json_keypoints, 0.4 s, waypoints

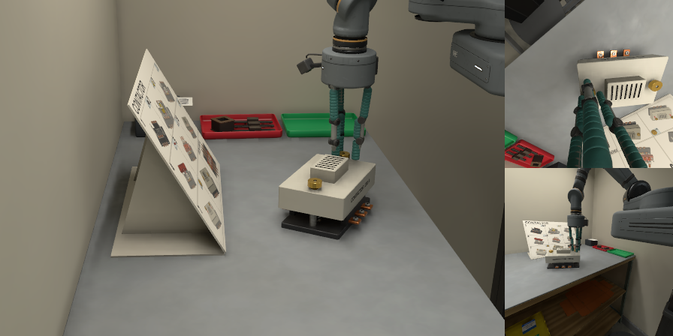R 422 137 954, 0 0 -100, -14 99 0, 32. Base. Camera 722 1446 1427, -9 -93 -36, -100 9 1
{"arm": {"points": [422.5, 137.0, 1073.8, 425.8, 111.9, 953.7, 418.4, 162.9, 953.9]}, "base": [0.0, 0.0, 0.000]}

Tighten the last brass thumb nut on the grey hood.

{"arm": {"points": [422.4, 136.9, 1073.7, 420.1, 119.2, 953.7, 424.1, 155.5, 953.8]}}
